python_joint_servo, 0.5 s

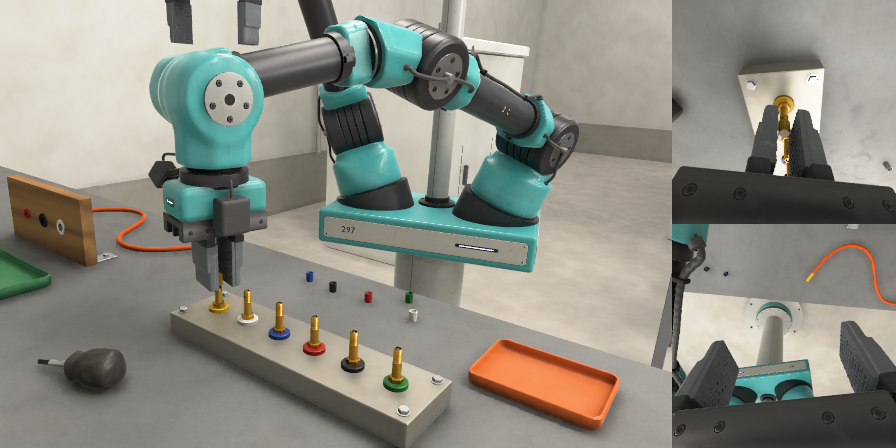R joints -18 24 88 -20 76 25, 607 -205 325, 0 0 -100, 0 -100 0, 94. L joints -27 76 36 -18 78 90, 791 -88 69, -1 -1 -100, -85 52 1, 14. Camera 1256 224 288, -90 -34 -28, -36 93 3
right.servo_j([-0.321, 0.422, 1.531, -0.343, 1.318, 0.430])
right.gripper.move(0.094)
left.servo_j([-0.465, 1.332, 0.622, -0.307, 1.368, 1.579])
left.gripper.move(0.014)

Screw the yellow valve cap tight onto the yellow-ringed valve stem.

left.servo_j([-0.466, 1.322, 0.644, -0.313, 1.348, 2.628])
